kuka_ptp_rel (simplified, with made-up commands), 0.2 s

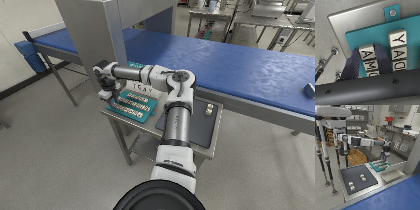R joints 16 98 -98 85 -81 82 3, 762 258 29, 1 1 -100, 91 -42 0, 29. Torso joints 606. Base. Head 2 46. Camera 251 2 559, 70 2 -72, 3 -100 0

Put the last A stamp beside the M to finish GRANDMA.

GRIP(39.9)
